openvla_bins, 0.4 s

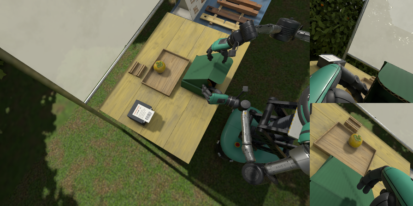R 326 -228 849, 26 43 86, -80 -40 44, 50, tips 15 14 124, 24 79 125, 7 80 125, -10 40 66, -21 39 59. L 291 -91 935, -44 -63 64, 90 -27 35, 5, tips 16 -34 125, 24 -58 127, 6 -50 125, -10 -43 56, -22 -42 51. Base. Camera 1809, -10 -33 -94

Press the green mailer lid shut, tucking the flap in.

127 131 127 130 130 124 134 128 128 128 128 128 128 128 128 128 128 128 128 128 128 128 128 128 128 128 128 128 0 127 128 129 128 128 128 128 128 128 128 128 128 128 128 128 128 128 128
